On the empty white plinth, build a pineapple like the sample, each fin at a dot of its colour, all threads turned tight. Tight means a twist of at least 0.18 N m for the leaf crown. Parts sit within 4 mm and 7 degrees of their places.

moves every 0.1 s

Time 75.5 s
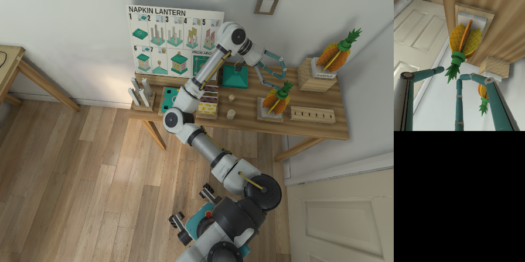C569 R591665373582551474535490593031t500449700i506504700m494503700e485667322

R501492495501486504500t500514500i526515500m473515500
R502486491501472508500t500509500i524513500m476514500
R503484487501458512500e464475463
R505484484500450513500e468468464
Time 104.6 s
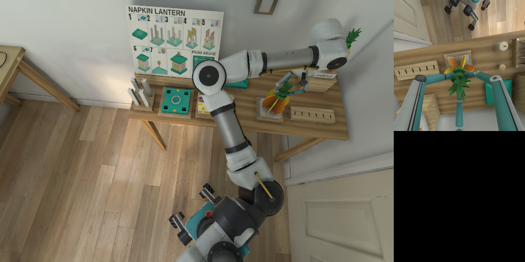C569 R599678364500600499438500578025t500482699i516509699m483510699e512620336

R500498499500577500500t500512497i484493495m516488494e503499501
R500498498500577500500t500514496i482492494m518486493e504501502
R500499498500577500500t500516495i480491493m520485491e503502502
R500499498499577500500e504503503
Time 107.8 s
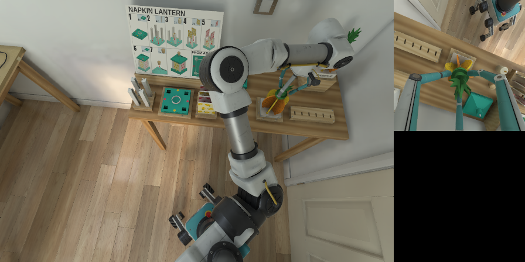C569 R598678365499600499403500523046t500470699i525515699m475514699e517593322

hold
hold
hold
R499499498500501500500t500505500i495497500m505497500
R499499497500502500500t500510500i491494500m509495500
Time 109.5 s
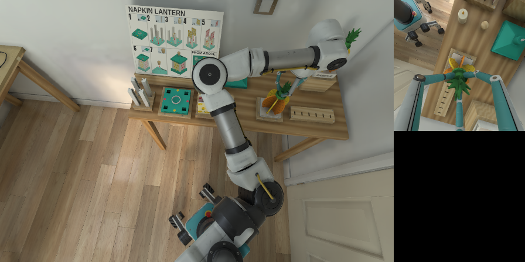C569 R598678365500600500537500593025t500481698i516508698m483510699e511615333

R500498498500571500500
R500499498500568500500i487496496
R500499498500549500500e505521510
R500498498500528500500
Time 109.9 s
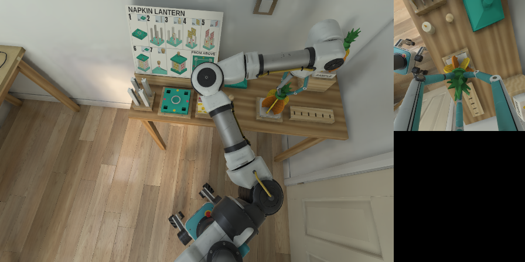C569 R598679365500600500587500549025t500481698i516508698m483510699e511624337

Rt500509497i484495495m515489494
Rt500508498i486497496m513490495
hold
Rt500509498i485496496m514490495
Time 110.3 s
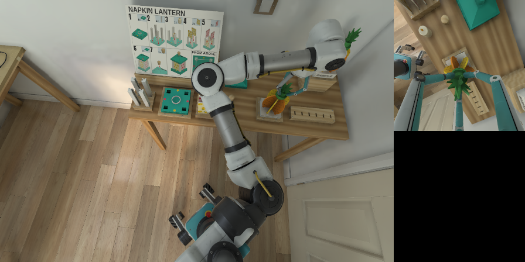C569 R598678364500600500590500544025t500481698i516508698m483510699e511625337

Rt500511497i483495495m516489494
Rt500512496i481494493m518488492
Rt500513496i480493493m519487492
hold
hold
hold
hold
hold
hold
hold
hold
hold
Ri480494493m520487492
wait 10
Rt500507498i486498496m514491495
hold
Rm515490494
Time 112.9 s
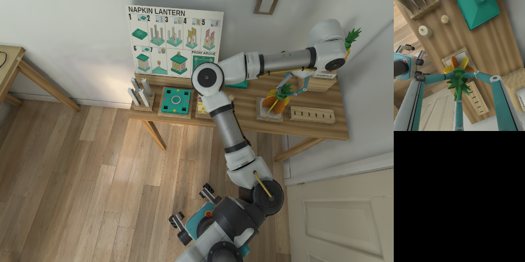C569 R598678364500600500590500544025t500481698i516509698m483510699e511625337

Rt500510497i484496495m517489493
Rt500511496i481495494m519488492
Rt500512496i480494493m520487491
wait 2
Rm520488492
Rt500507498i489497497m511493496
R500498498500498500500t500501500i499500500m501499500
R500499498500497500500t500499500i501500500m499500500
R500499498500496500500t500498500i501501500m499501500
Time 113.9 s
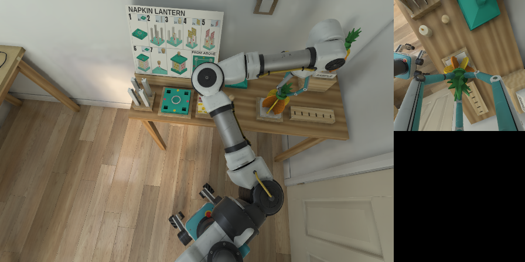C569 R598678364500600500589500545027t500480698i517510699m481511699e511624337

R500499498500493500500t500498500i501501500m499501500
R500498498500489500500t500498500i501501500m498501500
R500498498500478500500t500491500i508505500m493504500
R500498498500461500500t500485501i515509500m488507500
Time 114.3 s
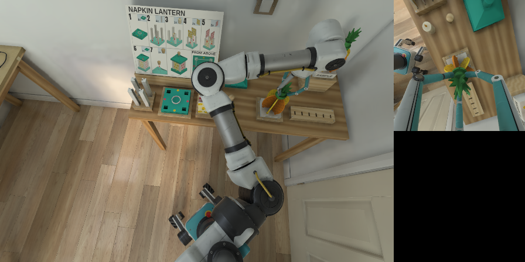C569 R598678364500600500583500556035t500476698i520512699m479512699e511623337

R500498498500445500500t500485501i516509500m487507500e502477492
R500495498500435500500i509505500
R500493497500432500500
R500492496500430500500e507467487
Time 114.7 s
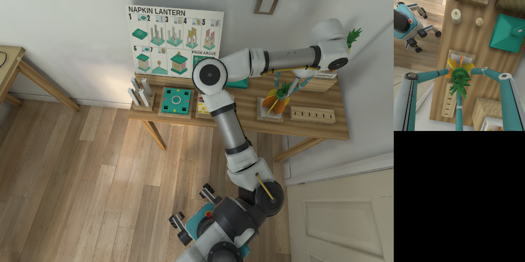C569 R598677364500600500531500595065t500462699i535520699m466519699e512614333

R501491496500430500500t500499500e508465485
R502491496500430500500e510463483
R503491497500430500500
R504492498500430500500
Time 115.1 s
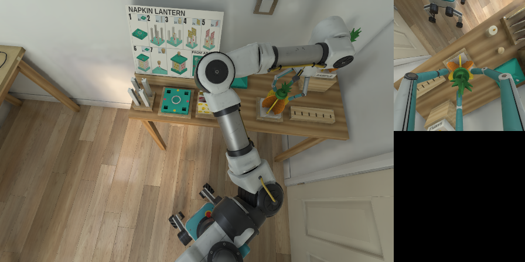C569 R599675363500600500455500589066t500461699i535520699m466519699e514602327

R504491500501430500500
R505491501501430500500e521466482
R504492501501440500500e520470483
R503494500500460500500
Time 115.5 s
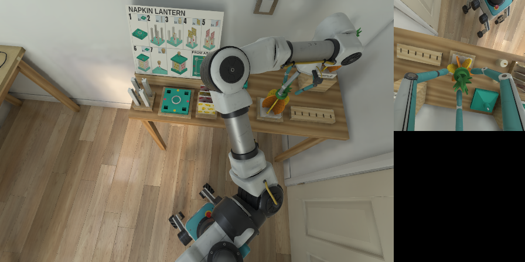C569 R600673364499600500406499533066t500461699i535520699m466519699e519591321

hold
R500498499
hold
hold
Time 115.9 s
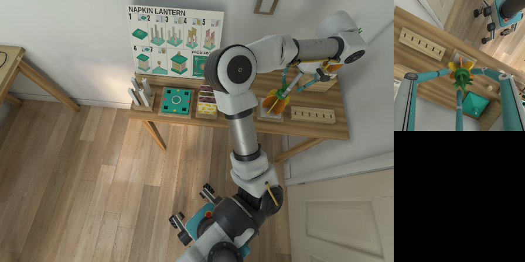C569 R601672364500600499401500516066t500461699i535520699m466519699e521588319

Rt500508500i492496500m509495500
Rt500512501i489494501m511494501
Rt500512501i489494501m511494501
Rt500512500i489493500m510494500
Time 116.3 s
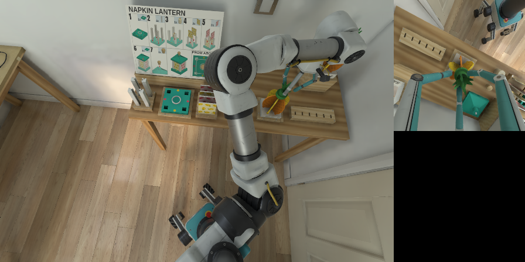C569 R601672364500600499401500516041t500473700i524514700m477513700e521588319

hold
hold
Ri498499500
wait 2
R499498498500511500500
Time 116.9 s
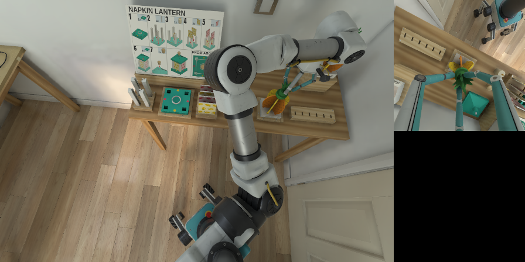C569 R601672364500600499401500516027t500480699i517510699m483510700e521588319

R499498497501521500500
R499499496500530500500
R499499496500533500500
R499499496500534500500e494518513
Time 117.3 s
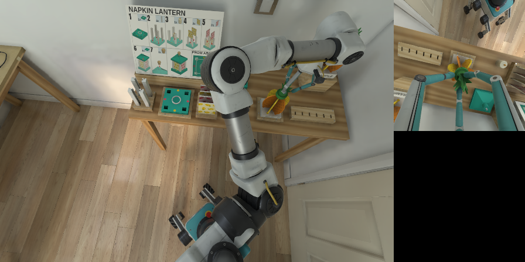C569 R601672363500600500409500542027t500480699i517510699m483510700e518592322

R499499496500534500500e495517512
R498498496500534500500e496517512
R498499497500534500500i499503500e495520513
R498499497500535500500i499506500m501497499
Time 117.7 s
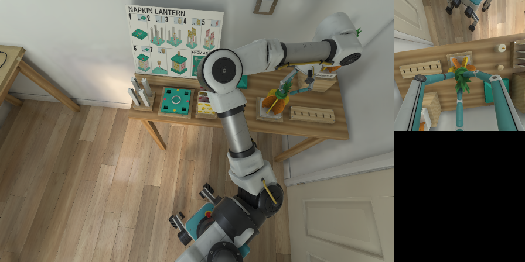C569 R600672363500600500429500570028t500480699i518508699m482511700e515598325

R497499497500535500500i498508500m501495499
R497499497500535500500i498509501m502494499e497518511
R497499497500533500500i498509501m502493499
R498498498500524500500
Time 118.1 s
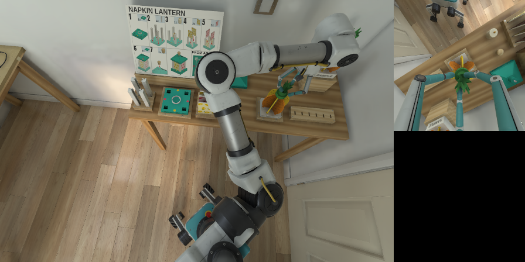C569 R599672362500600500465500594028t500480699i517510700m482511700e513603328

hold
hold
hold
hold
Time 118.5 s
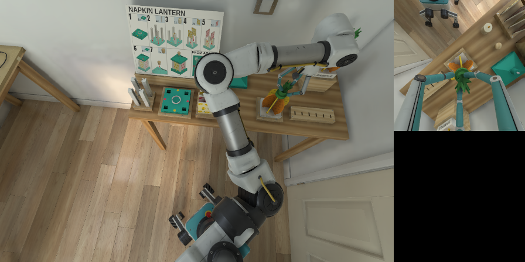C569 R599672362500600500476500597029t500480699i517510700m481512700e513605329

hold
hold
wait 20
R499499498500512500500
R498499498500523500500
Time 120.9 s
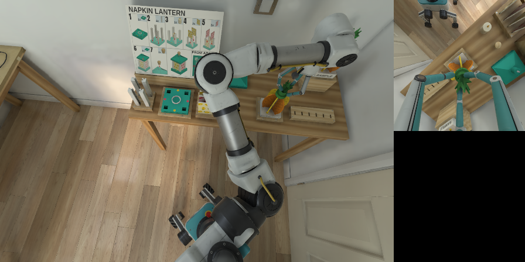C569 R599672362500600500481500598029t500480699i517510700m481512700e513605329

R497499498500532500500
R497499499500535500500i501500500m502497499
R498499499500536500500m504494499e500520511
R498499499500536500500i501504500m505490498
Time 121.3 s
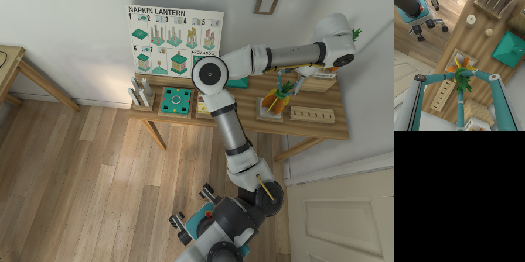C569 R598672363500600500519500598029t500480699i519503699m482516700e511611332

R498499499500531500500i499511500m506484496
R498499499499524500500i499517501m507480495
R499500499499517500500i502518502m508479494
R499499499500513500500
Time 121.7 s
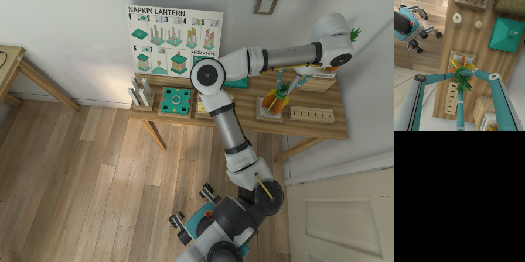C569 R597673363500600500543500590028t500480699i518502698m483514700e511616334

R499499499500511500500
R499499499500509500500
hold
hold
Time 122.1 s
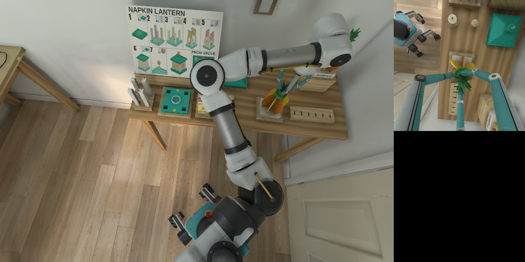C569 R597673363500600500550500587028t500480699i518502698m483514700e510617334

hold
hold
hold
hold
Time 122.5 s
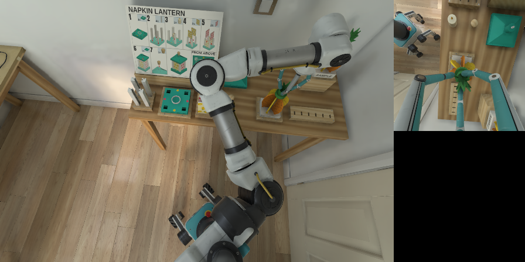C569 R597673363500600500550500586028t500480699i518503698m483513700e510617334

hold
hold
R500499498500494500500i499505501m500498500e503497500
R501499498500486500500i500501500m500499500
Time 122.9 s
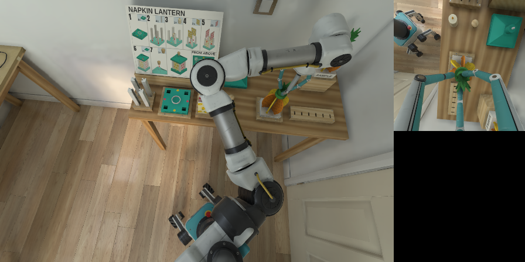C569 R597672363500600501547500588028t500480699i518504698m482513700e511616334

R501499497500479500500t500499500i501499500m499501500
R502499497499475500500t500498500i502499500m499501500
R502499498500472500500t500497500i503500500m498502500
R502499498500472500500t500496500i503504501m497501500e505486495
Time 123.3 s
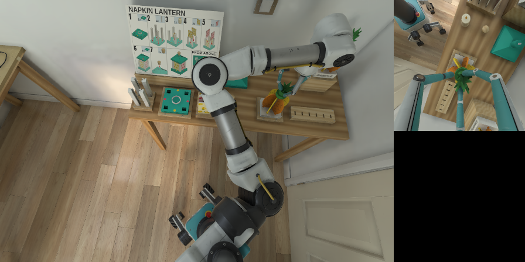C569 R598672362500600500525500597031t500478700i519504698m481514700e511613332

R501499498500480500500i503506501m497500500
R501498498i502507501m498499500
Rm499499500
hold
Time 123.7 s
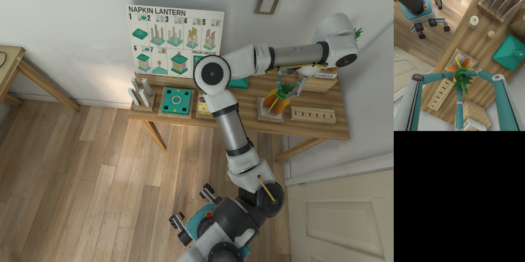C569 R599672362499600500507500600038t500475700i522511699m478513700e512609330

Ri500502500
hold
R500491499t500494500i505504500m495502500
R500477499t500489500i510506500m490505500
R500461499t500485500i513507500m487507500
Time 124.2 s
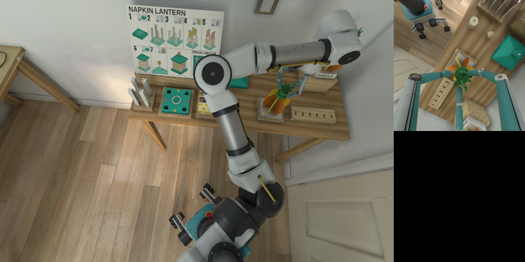C569 R599668362500600500508500600054t500466700i529517699m472517700e513608330

R500449498
R500445498500499500500i505503500e513473489
R500446498m498501500e514464482
R500456498e513468483
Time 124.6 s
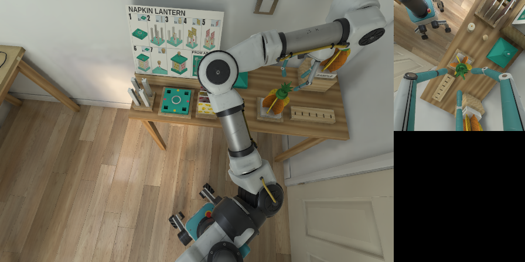C569 R598652362500600500507500600069t500459700i536520699m465521700e515600326

hold
R500487498
hold
hold
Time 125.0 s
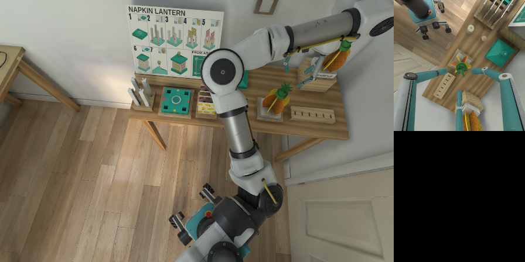C569 R598647362500600500507500600069t500459700i536521699m465521700e517595323

hold
hold
hold
hold
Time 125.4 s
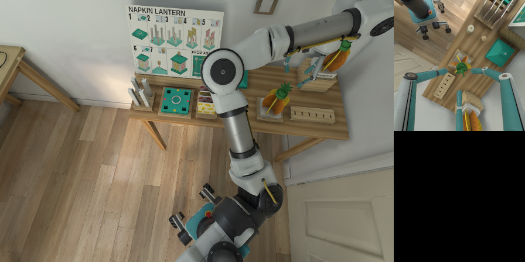C569 R598647362500600500507500600069t500459700i536521699m465521700e517595323

hold
hold
hold
hold
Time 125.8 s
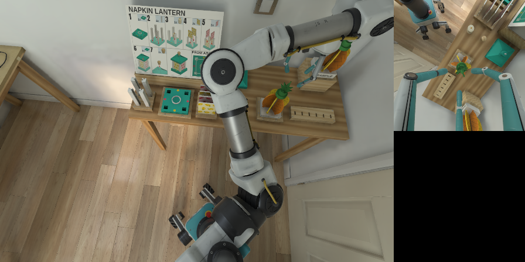C569 R598647362500600500507500600069t500459700i536521699m465521700e517595323

done
